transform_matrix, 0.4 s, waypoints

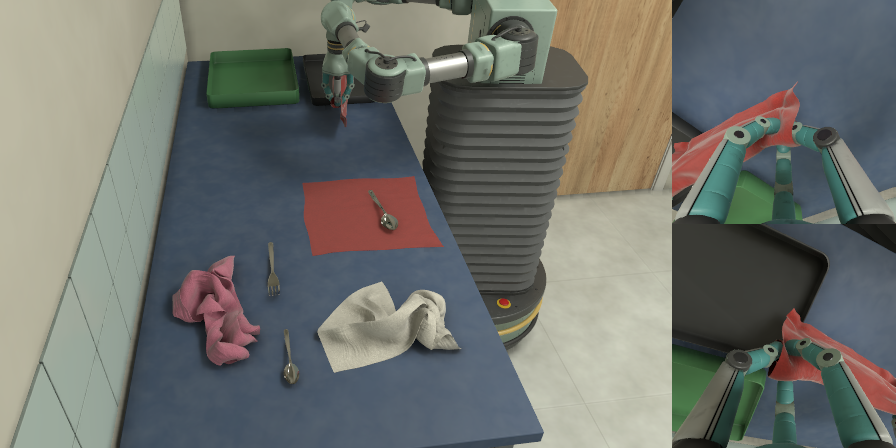R 500 -131 118, 1 0 -100, 1 100 0, 1, tips 0 -8 147, 10 3 147, -5 5 148. L 502 113 118, 0 0 -100, 1 100 0, 3, tips 0 5 146, 8 -7 147, -10 -7 147. Base. Camera 452 1696 874, 3 -80 -61, -100 -3 0
right matrix: -1.000 0.009 0.006 0.500 0.009 1.000 0.003 -0.131 -0.006 0.003 -1.000 0.118; gripper: 0.001; thumb: 0.000 -0.008 0.147; index: 0.010 0.003 0.147; middle: -0.005 0.005 0.148
left matrix: -1.000 0.006 0.004 0.502 0.006 1.000 -0.003 0.113 -0.004 -0.003 -1.000 0.118; gripper: 0.003; thumb: 0.000 0.005 0.146; index: 0.008 -0.007 0.147; middle: -0.010 -0.007 0.147
base: 0.000 0.000 0.000

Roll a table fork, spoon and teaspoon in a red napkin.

right matrix: -1.000 0.009 0.006 0.501 0.009 1.000 0.004 -0.132 -0.006 0.004 -1.000 0.118; gripper: 0.055; thumb: 0.000 0.027 0.120; index: -0.032 -0.018 0.104; middle: 0.037 -0.021 0.100
left matrix: -1.000 0.006 0.004 0.502 0.006 1.000 -0.002 0.113 -0.004 -0.002 -1.000 0.118; gripper: 0.051; thumb: 0.000 -0.029 0.119; index: -0.032 0.019 0.104; middle: 0.030 0.017 0.106
base: 0.001 -0.002 -0.012
